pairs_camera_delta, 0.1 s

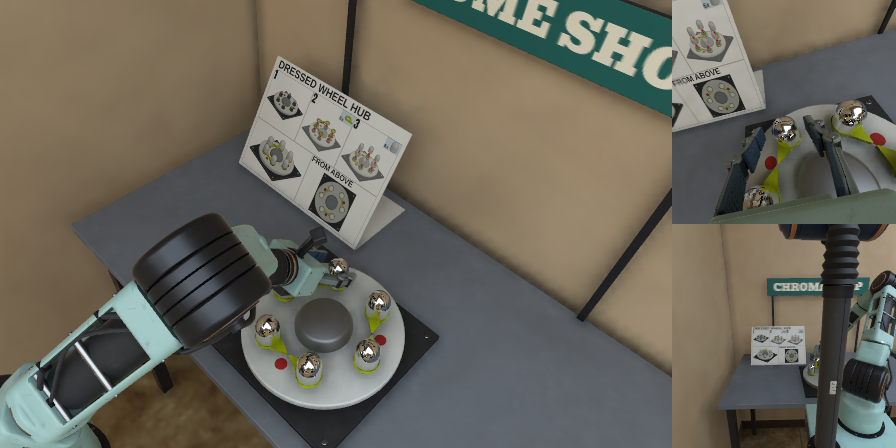R -6 88 1057, 47 7 88, 73 53 -43, 68. Base. Camera 951, 6 -67 -74

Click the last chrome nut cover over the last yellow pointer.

position x=-10 y=-18 z=-39 rotation rx=-0.1 ry=+0.1 rz=+0.0 | base forward=+0 left=+0 turn_left=+0.0
